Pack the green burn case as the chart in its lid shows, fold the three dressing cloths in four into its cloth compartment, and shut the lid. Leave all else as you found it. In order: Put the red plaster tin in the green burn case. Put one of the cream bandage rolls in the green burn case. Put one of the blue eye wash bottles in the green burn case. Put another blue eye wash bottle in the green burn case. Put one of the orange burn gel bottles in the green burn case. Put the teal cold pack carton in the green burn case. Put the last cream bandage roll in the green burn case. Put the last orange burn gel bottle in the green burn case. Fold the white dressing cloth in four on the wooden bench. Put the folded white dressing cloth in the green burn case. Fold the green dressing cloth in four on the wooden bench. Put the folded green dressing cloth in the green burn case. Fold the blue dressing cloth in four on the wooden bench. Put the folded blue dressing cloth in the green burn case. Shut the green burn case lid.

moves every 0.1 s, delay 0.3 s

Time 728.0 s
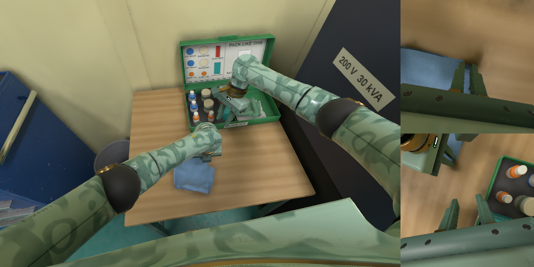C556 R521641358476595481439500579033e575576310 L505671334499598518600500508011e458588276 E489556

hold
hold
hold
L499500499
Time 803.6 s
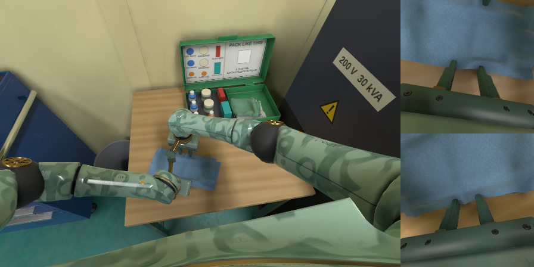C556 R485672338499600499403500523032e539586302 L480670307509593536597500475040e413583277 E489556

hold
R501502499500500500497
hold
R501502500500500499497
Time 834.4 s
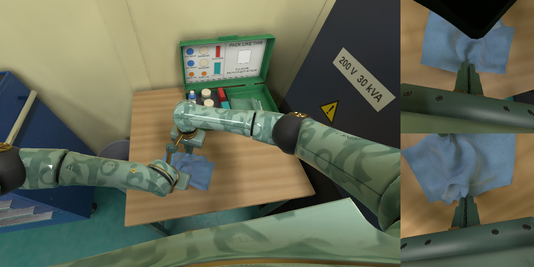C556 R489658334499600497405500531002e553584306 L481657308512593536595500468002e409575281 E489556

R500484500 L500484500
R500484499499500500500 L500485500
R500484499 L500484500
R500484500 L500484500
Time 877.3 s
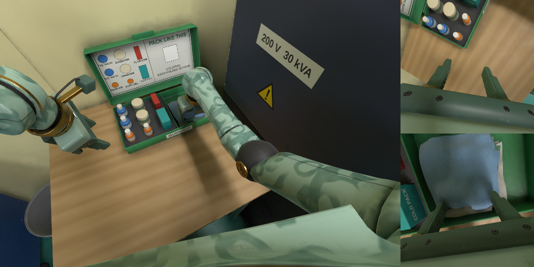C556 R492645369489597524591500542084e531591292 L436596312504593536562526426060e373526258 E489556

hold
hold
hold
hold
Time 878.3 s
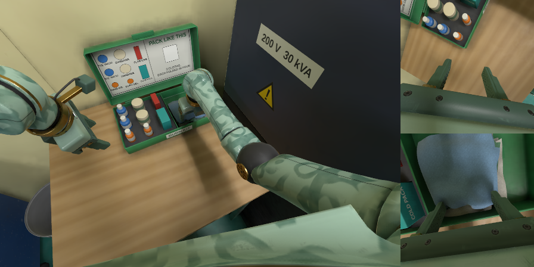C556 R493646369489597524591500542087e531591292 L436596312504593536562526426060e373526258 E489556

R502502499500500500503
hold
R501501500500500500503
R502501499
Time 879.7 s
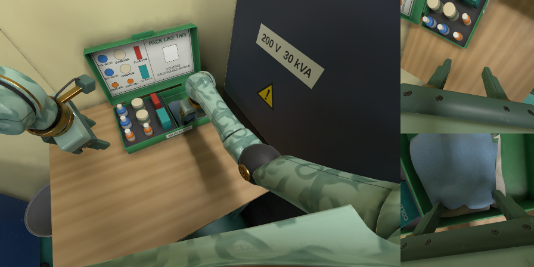C556 R494648369489597523591500542098e533592291 L436596312504593536562526426060e373526258 E489556

R500493500
R500492500
R500491500
R500490500
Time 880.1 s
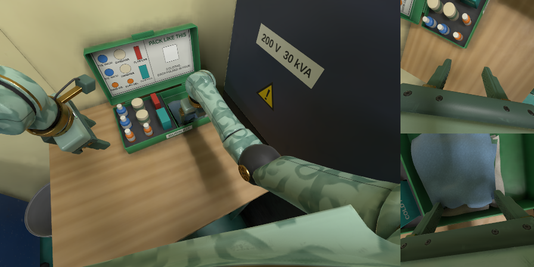C556 R494646369489597523591500542098e532592291 L436596312504593536562526426060e373526258 E489556

R500489500
R500488500501500500500
R499486500502500501500
R498484500502500501500
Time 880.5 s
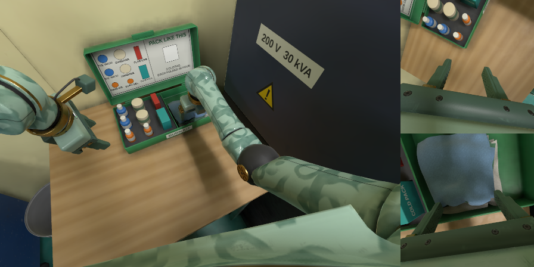C556 R494642369489597523591500542098e532592291 L436596312504593536562526426060e373526258 E489556

R497483500502500501500
R497482500503500501500e502501500
R497482500503500501500e506502501
R498484500503500501500e504501501
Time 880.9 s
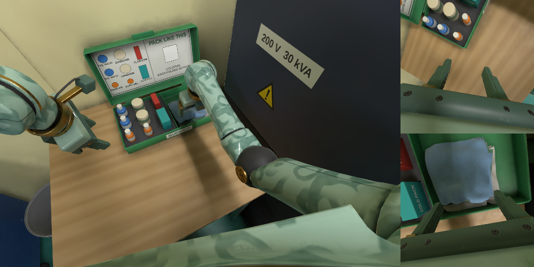C556 R494637369488596526591500542098e531593290 L436596312504593536562526426060e373526258 E489556

R498486501502500501500
R499489500502500501500
R499493500
hold
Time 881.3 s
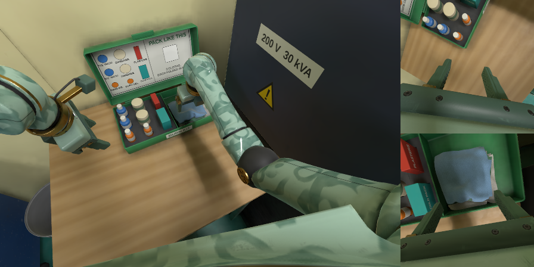C556 R492630369486594530591500542098e532593290 L436596312504593536562526426060e373526258 E489556

hold
hold
R500500500500500500484
R500502500499500500468
R500504501
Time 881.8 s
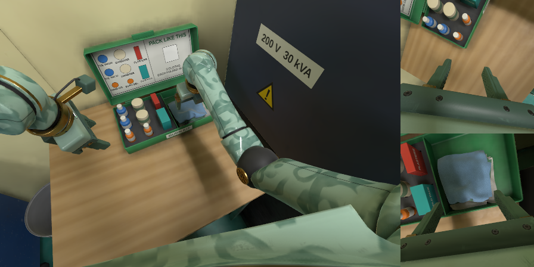C556 R492628369486594531591500542098e531593290 L436596312504593536562526426060e373526258 E489556

R500506501499500500485
R500508502498500499500
R500510502498500499484
R500510502498500499500
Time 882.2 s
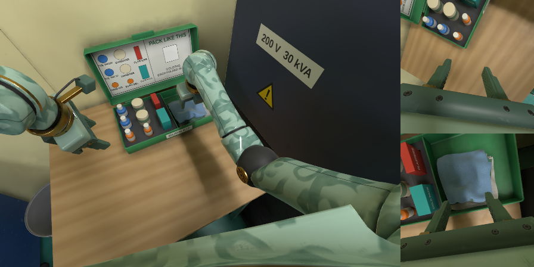C556 R492629370486594530591500542066e531593290 L436596312504593536562526426060e373526258 E489556

R500510502498500499484
R500510502498500499500
R500510502498500499497
R500509502
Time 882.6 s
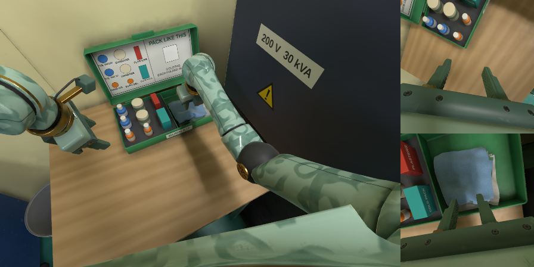C556 R492633370487595527591500542035e532591292 L436596312504593536562526426060e373526258 E489556

R500509502499500499500
R500509501
R499508500499500500500
R500507499
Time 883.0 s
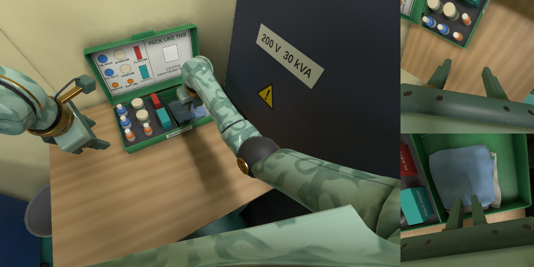C556 R492637371488596525591500542017e532589294 L436596312504593536562526426060e373526258 E489556

R500506499
R501506498
R501506499500500500503
R500505499
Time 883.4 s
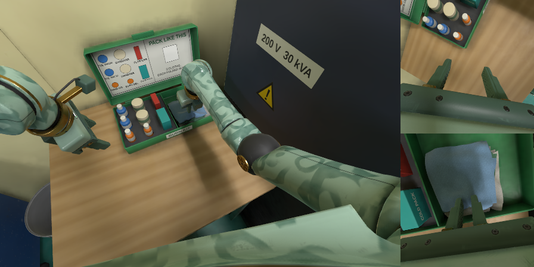C556 R492641372489597524591500542017e532588295 L436596312504593536562526426060e373526258 E489556

R500505499500500500503
R501505498
R501504498
R501504499
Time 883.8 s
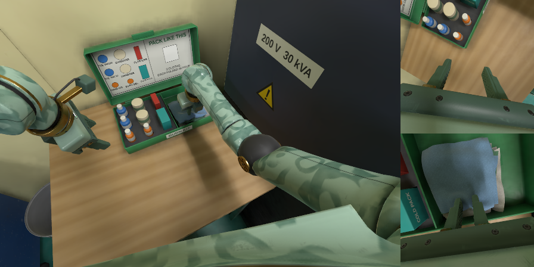C556 R492643372489597524591500542020e532589295 L436596312504593536562526426060e373526258 E489556

R501504499500500500504
R501504499
R500503498
R500503498
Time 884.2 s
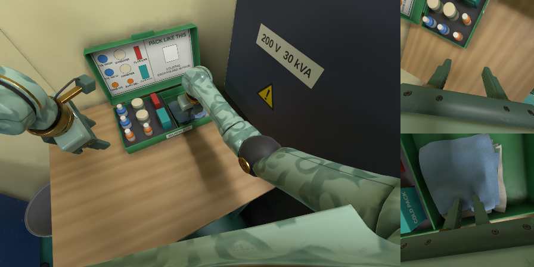C556 R492646371489597523591500542022e532589295 L436596312504593536562526426060e373526258 E489556

R500503499
R501502499
R501501499
hold
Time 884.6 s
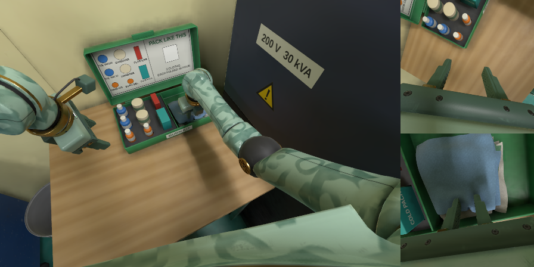C556 R492647370489597523591500542026e533590294 L436596312504593536562526426060e373526258 E489556

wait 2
R500499500
R500497500
R500495500
R500493499
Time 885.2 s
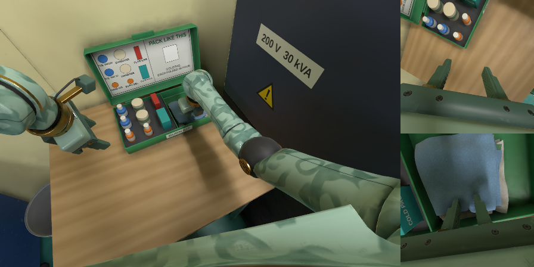C556 R492648370489597523591500542026e533590294 L436596312504593536562526426060e373526258 E489556

R500492499
R501491499
R501490500
R500490500500500500508
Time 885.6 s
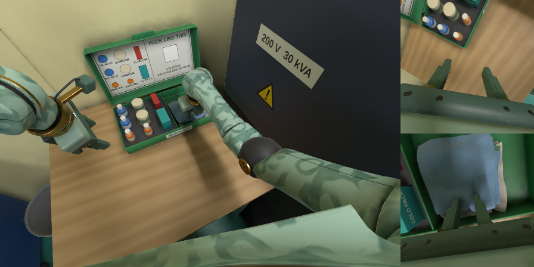C556 R492645370489597523591500542026e533590294 L436596312504593536562526426060e373526258 E489556

R499489500501500500500
R499488499501500500515
R499485499502500501500
R499483499504500502509
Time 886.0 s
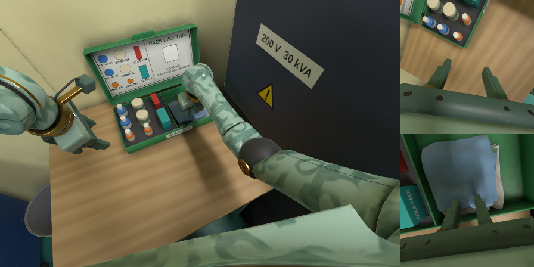C556 R492642370489597523591500542034e532590294 L436596312504593536562526426060e373526258 E489556

R499481499505500502500
R498480499505500502509
R498478500505500503500
R498479499505500503500
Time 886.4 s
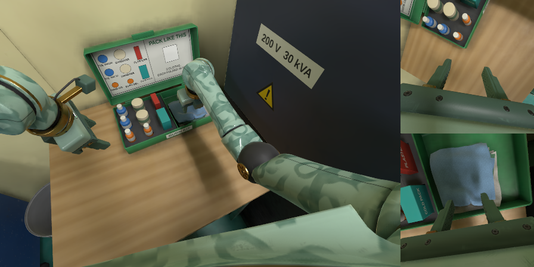C556 R492636370487595528591500542051e532591292 L436596312504593536562526426060e373526258 E489556

R498481499505500502500
R498484500504500502500
R499488500503500501500
R500492499502500501500e503502500
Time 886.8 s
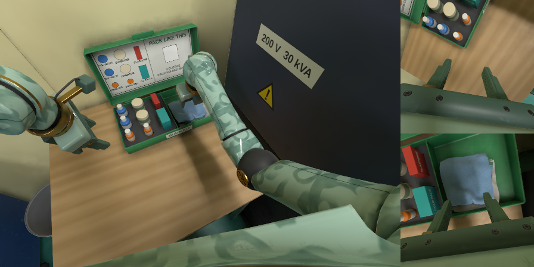C556 R491627370483592535591500542060e531594289 L436596312504593536562526426060e373526258 E489556

R500496499
hold
hold
R501499500
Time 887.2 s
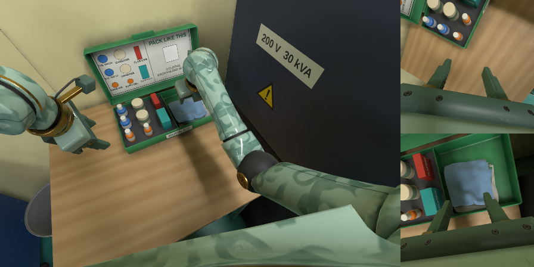C556 R490622370482591538591500542060e532595288 L436596312504593536562526426060e373526258 E489556

R504499500500501500500 B500501502
R508500501 B499501506
R511500502500502500500 B499501509
R514499502500503500500 B499502512
R517499502500503500500 B499503514
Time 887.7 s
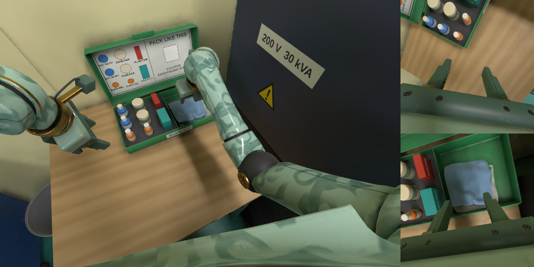C556 R491622370482591538591501542060e532595288 L436596312504593536562526426060e373526258 E489556

R520500502500503500500 B498503517
R523500502500504500500 B498503519
R526500502500504500500 B498503521
R526500502500504500500 B498503522
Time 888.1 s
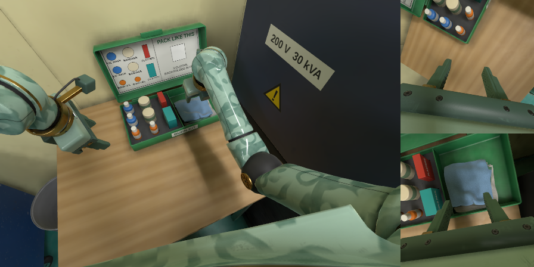C556 R498622371483591539592500538060e535596287 L436596312504593536562526426060e373526259 E489556

R527500502500505499500 B497504523
R528499502500505499500 B497504524
R529499501500505500500 B498504524
R528500501500505500500 B498504523
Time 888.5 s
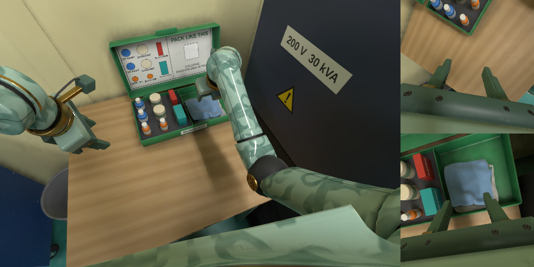C556 R508622372485591540594501533060e539598286 L436596312504593536562526426060e373526259 E489556

R527501500500504500500 B498504522
R525500499500504500500 B498503521
R523499499500504500500 B498503520
R522500500500504500500 B498503518
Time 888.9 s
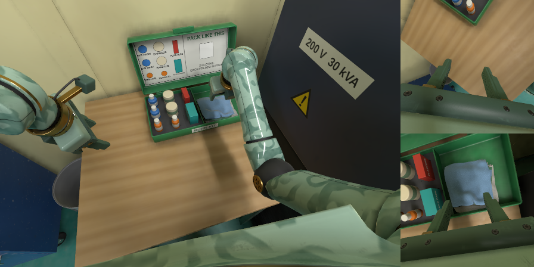C556 R520622373489591541597500526060e542600285 L436596312504593536562526426060e373526259 E489556

R518500499500503500500 B498503515
R515500499500502500500e509502499 B498502513
R512500499500502500500 B499502510
R509500499 B500501507
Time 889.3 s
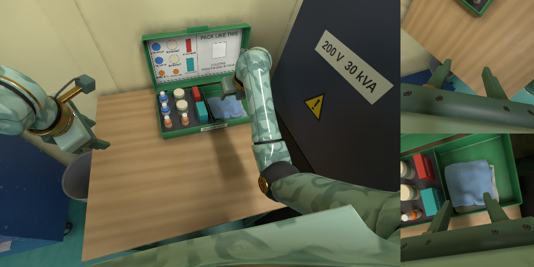C556 R530622373491591541598501521060e546601285 L436596312504593536562526426060e373526259 E489556

B500501504
R501499500
hold
hold
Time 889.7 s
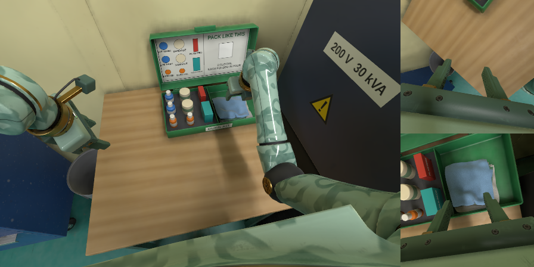C556 R534623372492591542598501519060e548602284 L436596312504593536562526426060e373526258 E489556

hold
R499497502501500500511
R496492505503500501522
R494486509506500501500
R491482512508500501511
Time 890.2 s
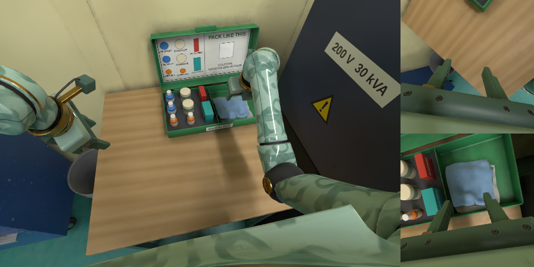C556 R534622372492591542598501519060e548602284 L436596312504593536562526426060e373526258 E489556

R489477516510501502500
R487473519511501502512
R487471520511501502500
R486472519511500502500
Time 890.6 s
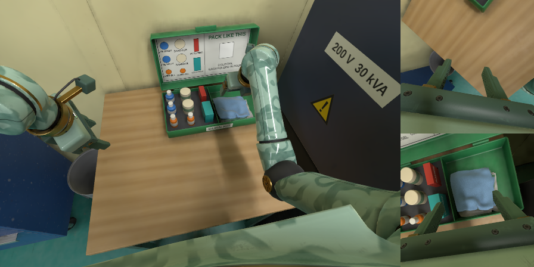C556 R531617376491587548598500519093e548601286 L436596312504593536562526426060e373526258 E489556

R487474517511500502500
R490478514510500502500
R493484510507500501500
R496490506505500501500
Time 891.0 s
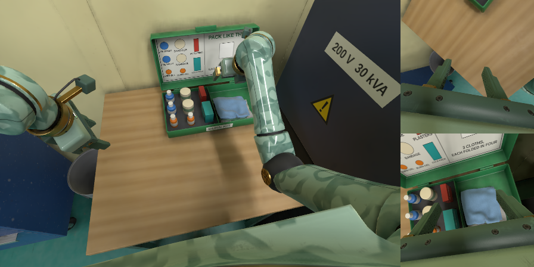C556 R525605385489577563598500518105e547598290 L436596312504593536562526426060e373526258 E489556

R498494503
hold
R500499500
hold
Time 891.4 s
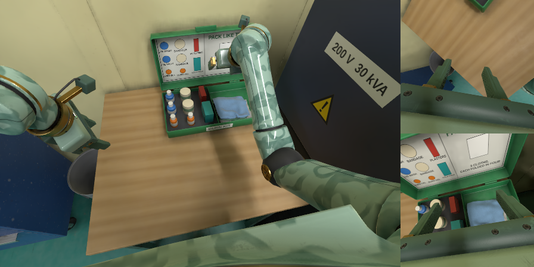C556 R522599389488571569598500518105e547597291 L436596312504593536562526426060e373526258 E489556

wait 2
R499497502
R496494506501500500500
R493489511503500500500
R490486515504500501500
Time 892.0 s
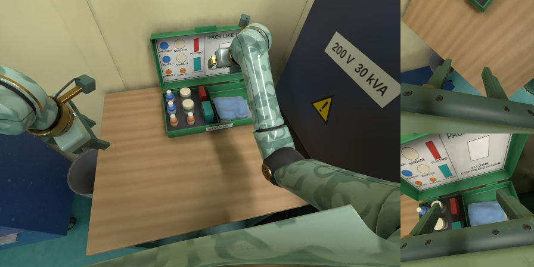C556 R522599389487571570598500518105e547597292 L436596312504593536562526426060e373526258 E489556

R488481519506500501500
R486479521506500501500
R486479522506500501500
R486480522506500501500
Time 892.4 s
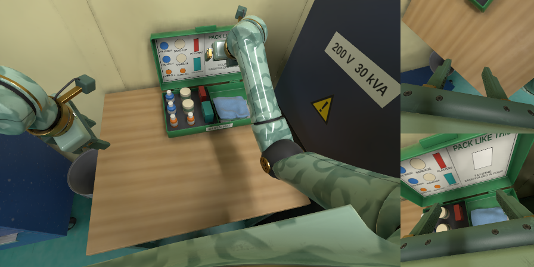C556 R519594395487568573598500518105e546594295 L436596312504593536562526426060e373526258 E489556

R488483521505500501500
R489486520505500501500
R491490518504500501500
R493494517
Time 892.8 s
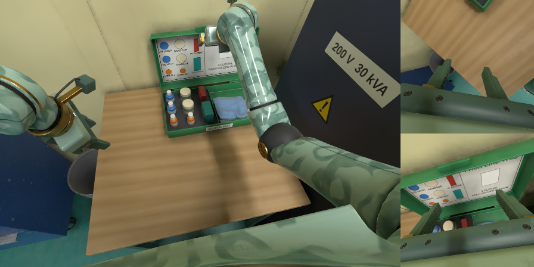C556 R513586404486561578598500517105e544587301 L436596312504593536562526426060e373526258 E489556

R493496517502500501500
R493497517
R494497516502500500500
R494497516502500500500
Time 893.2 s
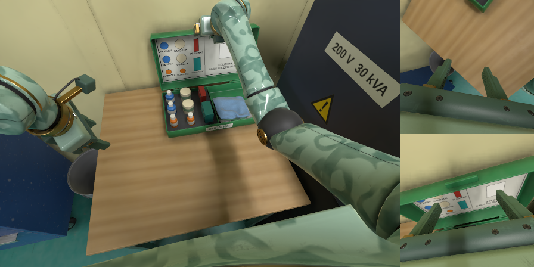C556 R510583412486558580599500517105e543580306 L436596312504593536562526426060e373526258 E489556

R494498514
R495498512501499501500
R497498508
R499499505501500500500
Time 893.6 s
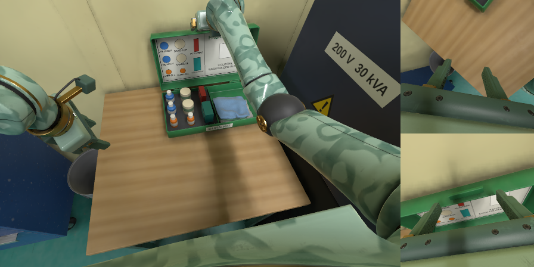C556 R507582419486556582599500517105e541574310 L436596312504593536562526426060e373526258 E489556

R499499502
R499499500
hold
hold
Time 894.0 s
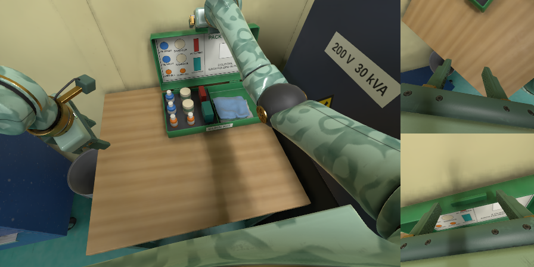C556 R506581423486555582599500517105e541569312 L436596312504593536562526426060e373526258 E489556

R500500501500500500496
R500501501500500500493
R500502502
R500504504500500500497
R500504505
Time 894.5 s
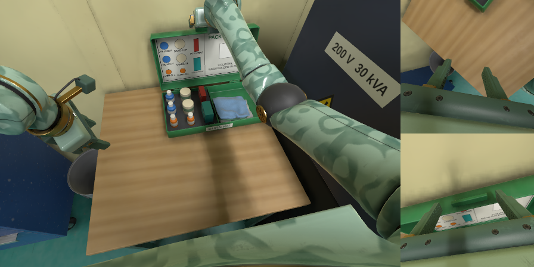C556 R506581423486555582599500517101e540568313 L436596312504593536562526426060e373526258 E489556

R499505505500500500497
R499506506
R499505506
R499504505
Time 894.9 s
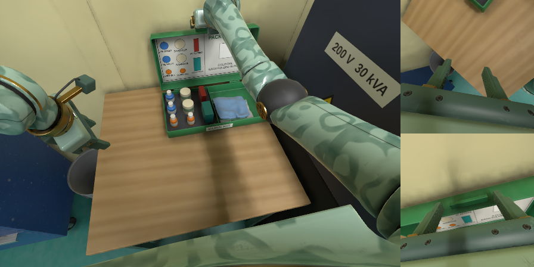C556 R506583425486555582599500517095e540566313 L436596312504593536562526426060e373526258 E489556

R500504504
R500503503
R500502502
hold
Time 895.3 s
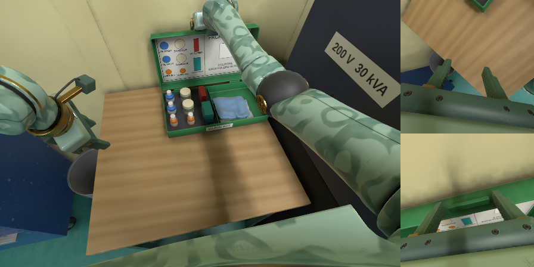C556 R505586427486555582599500517092e539563315 L436596312504593536562526426060e373526258 E489556

hold
hold
R500499499500500500496
hold
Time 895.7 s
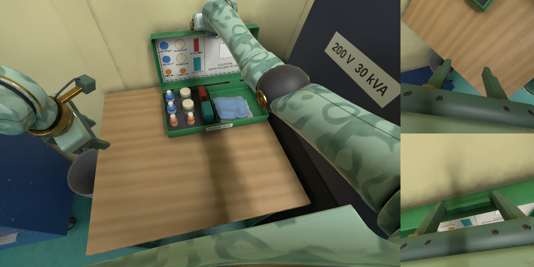C556 R505587428486555582599500517092e539560315 L436596312504593536562526426060e373526258 E489556

R500500500500500500496
hold
R501499500501500500496
R501499499
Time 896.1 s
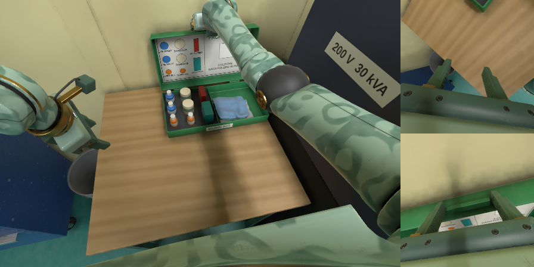C556 R505587428486555582599500517084e538560315 L436596312504593536562526426060e373526258 E489556

R500499499500500500496
hold
R500499499500500500496
hold
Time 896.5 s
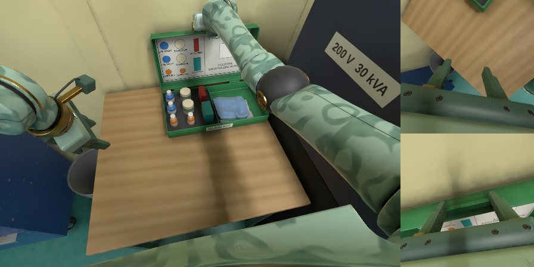C556 R505587428486554583599500517080e539561315 L436596312504593536562526426060e373526258 E489556

hold
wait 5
R500498497
R500498495
R501498493
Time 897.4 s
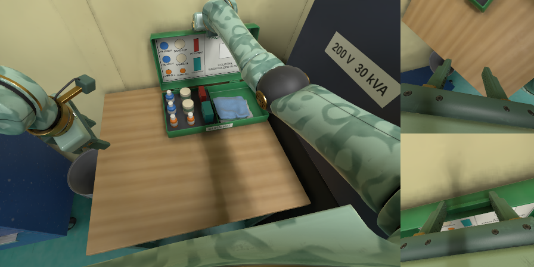C556 R505587428486554583599500517080e539561315 L436596312504593536562526426060e373526258 E489556

R501497490499500500500
R502497486
R502497485
R502497484
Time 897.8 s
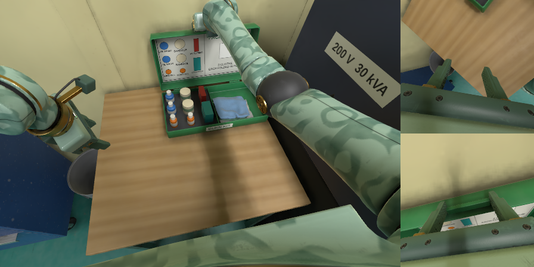C556 R505586427485554583598500517080e539564314 L436596312504593536562526426060e373526258 E489556

R502498484
R502498484e504515493
R502499484499501499500
R502499484
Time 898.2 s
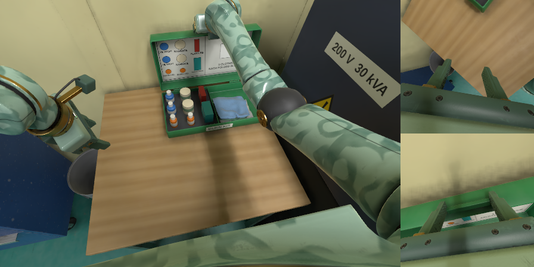C556 R506585421485555582598500518080e541572311 L436596312504593536562526426060e372526258 E489556

R502499484
R501500484499501500500
R501500484
R501501484
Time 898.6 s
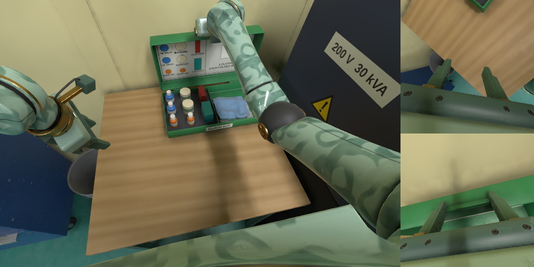C556 R508585415485555582598500518080e543578308 L436596312504593536562526426060e372526258 E489556

R501501484499501500500
R501502484
R501502484
R500502486499501500500
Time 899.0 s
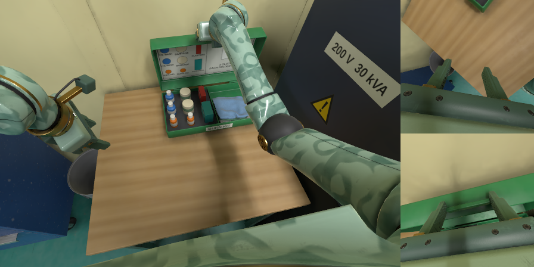C556 R509585409485556582598500518080e543584304 L436596312504593536562526426060e372526258 E489556

R500501488
R499501491
R498500493499500500500
R498500496
